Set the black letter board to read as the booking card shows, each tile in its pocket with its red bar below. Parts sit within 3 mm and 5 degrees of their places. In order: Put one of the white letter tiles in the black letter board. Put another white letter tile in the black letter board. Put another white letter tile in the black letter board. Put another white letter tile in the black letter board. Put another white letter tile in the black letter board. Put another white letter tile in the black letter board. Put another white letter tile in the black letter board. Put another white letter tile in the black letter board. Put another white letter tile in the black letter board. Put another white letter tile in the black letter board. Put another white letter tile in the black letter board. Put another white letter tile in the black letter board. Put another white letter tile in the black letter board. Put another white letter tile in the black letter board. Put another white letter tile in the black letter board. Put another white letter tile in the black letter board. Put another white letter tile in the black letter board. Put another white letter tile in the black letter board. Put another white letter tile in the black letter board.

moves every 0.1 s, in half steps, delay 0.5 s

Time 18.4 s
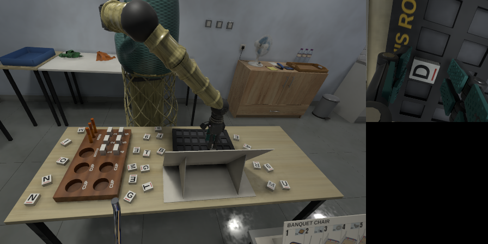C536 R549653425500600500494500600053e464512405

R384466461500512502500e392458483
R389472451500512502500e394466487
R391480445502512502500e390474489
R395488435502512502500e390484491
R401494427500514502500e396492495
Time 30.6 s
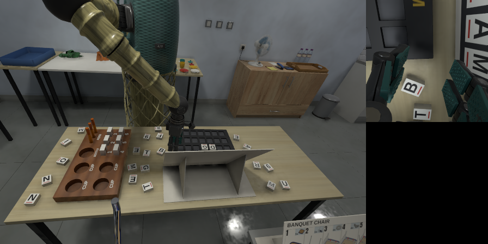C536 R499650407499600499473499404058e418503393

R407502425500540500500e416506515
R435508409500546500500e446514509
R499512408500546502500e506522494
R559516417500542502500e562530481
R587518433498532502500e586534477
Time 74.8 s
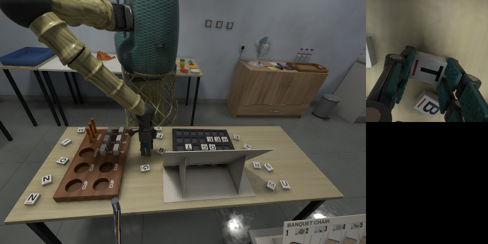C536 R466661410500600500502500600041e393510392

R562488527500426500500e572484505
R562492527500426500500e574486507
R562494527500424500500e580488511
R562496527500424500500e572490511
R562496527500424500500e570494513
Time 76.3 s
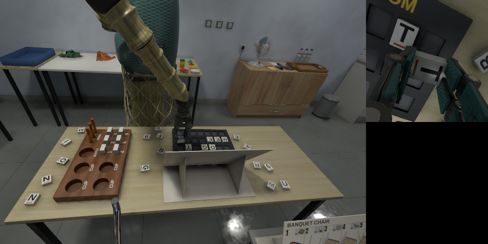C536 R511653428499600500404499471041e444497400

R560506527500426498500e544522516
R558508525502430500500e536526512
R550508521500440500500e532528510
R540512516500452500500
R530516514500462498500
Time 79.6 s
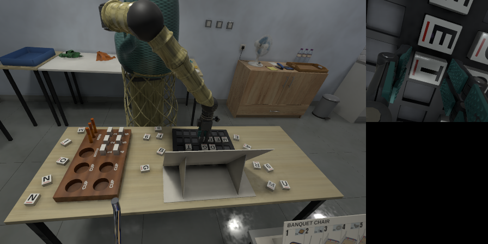C536 R543664441499600500508500400052e471515408

R382462491e416444475
R374468491500506502500e416448479
R374472493500508502500e410454479
R372474493502506502500e404460481
R370476493502506502500e398462483
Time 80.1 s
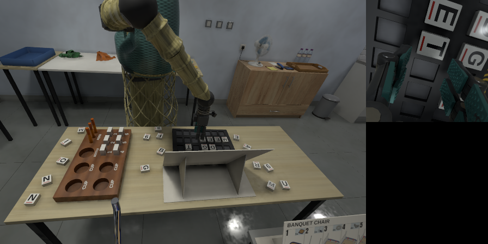C536 R534654441500600500506500400052e464504406

R370476491500506502500e394466487
R372476491500506502500e388468491
R372476493500506502500e382470497
R372476493500508502500e378470503
R372476491500508502500e374470511
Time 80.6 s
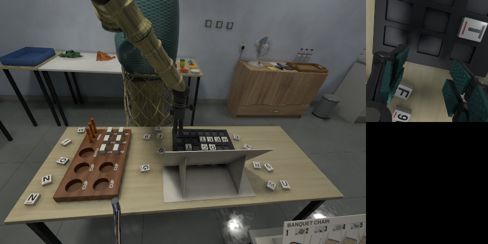C536 R501646439500600500501500400058e440491400

R372476491500506502500e370468519
R372476493500506502500e370468529
R372476493500506502500e370464539
R372476491500506504500e373462549
R372476491500506504500e379456559
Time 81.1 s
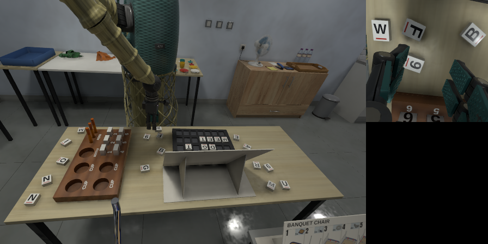C536 R467639437500600500495500400058e408483399

R370476491500506502500e391450569
R370476489500508502500e405444577
R372478489500508504500e443434571
R372484487500508504500e511416552
R370490483500510504500e546420533
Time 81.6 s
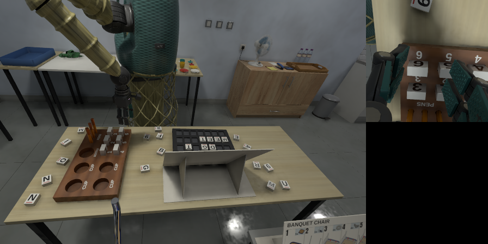C536 R432632435500600500489500401058e371474408

R370500479500512504500e536448522
R372518475500514504500e498486512
R376540469500518504500e466522502
R394564463498522504500e446556489
R418584463498522502500e436582481
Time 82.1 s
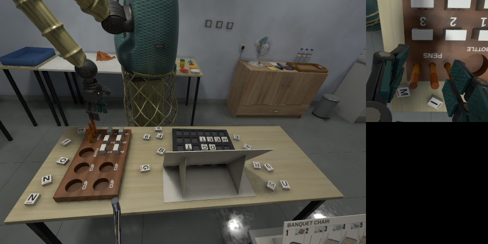C536 R397627433501600500483500401058e351457427

R442590469500518502500e436592479
R460586478500512502500
R474576486498508502500
R486564492498506502500
R494548496
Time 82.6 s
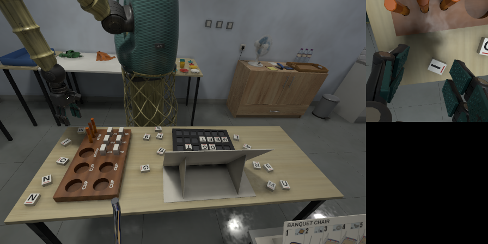C536 R365634426500600500468500405058e347457430

R498534498
R502518500
hold
hold
hold
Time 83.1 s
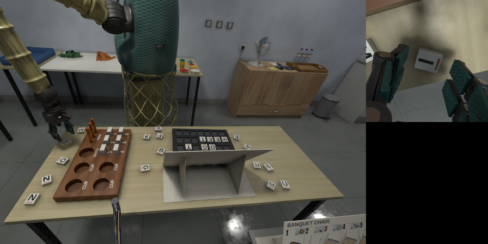C536 R355657421499600501458500409058e333480425

hold
R500512500500498500500
R498522500
R500524500
R500520500
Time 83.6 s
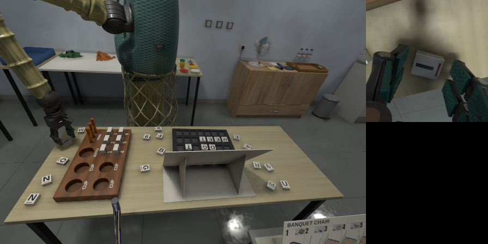C536 R354661421499600500458500409058e330485425

R500510500
hold
R502498502
R502500502500500500476
hold
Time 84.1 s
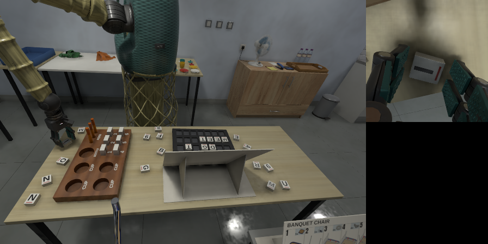C536 R354665421499600500459500409058e328489424

hold
hold
hold
hold
R502476500500500500490
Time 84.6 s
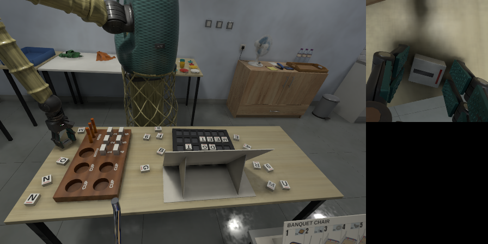C536 R354667421499600500458500409056e328491424

R502452500e520450504
R510430502500506500500e530426508
R520414506500514500500e546410509
R534396506502524500500e564392513
R548386507502534500500e580384515
R562386509502544500500e592384517
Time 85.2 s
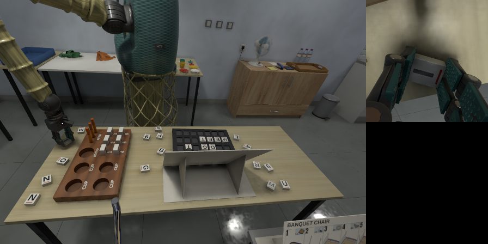C536 R354664421499600500459500409041e328489424

R574394511502550500500e596394519
R592416511502554500500e570422521
R608438513502556500500e530456520
R620464515502558500500e486500508
R626486517500556500500
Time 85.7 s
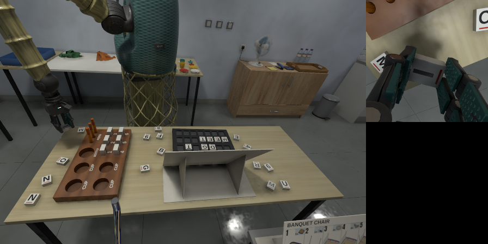C536 R362638422500600500440500420041e340464429

R628504517500552498500
R628514515500550498500
R628520515500550498500e513582434
R626522515500548498500e533582430
R626524515500548496500e559576429
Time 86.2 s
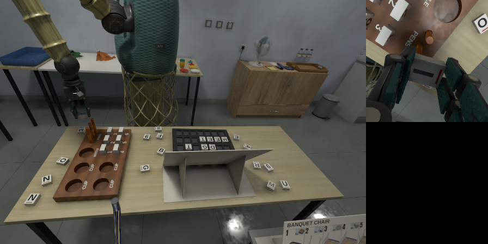C536 R393620425498600501407499464041e349451433

R628526515500548496500e581568427
R628528515500548498500e595564431
R630526515498548498500e603562439
R630526517498548498500e607558447
R628526517500548496500e610556457
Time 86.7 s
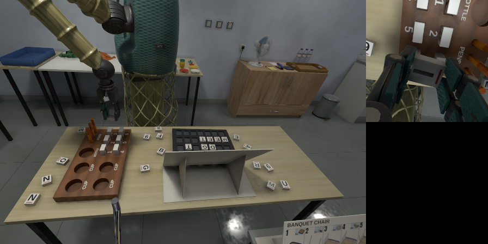C536 R424625428498600501400498505041e354467419

R628526517500548496500e610554465
R630526515500548498500e614554473
R630528515500548498500e616552481
R630528515500548498500e612552487
R628526515500548498500e606552493
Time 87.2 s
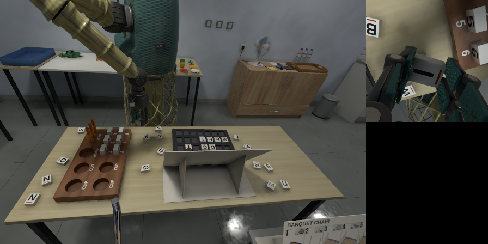C536 R461632433498600501415498552041e388485399

R628528515498550498500e606552499
R626532515498548498500e606554505
R622536515500544498500e600556509
R608540513500540498500e590554513
R590544511498534498500e574554513
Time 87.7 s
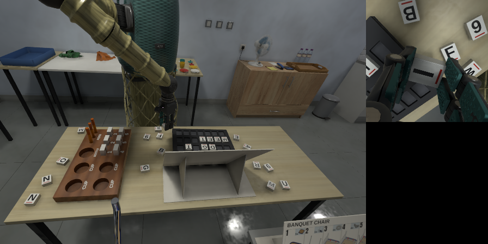C536 R495639436499600501446498584041e419499394

R566548509498526498500
R546550505500518498500
R526546502500510498500
R512538502
R504520500
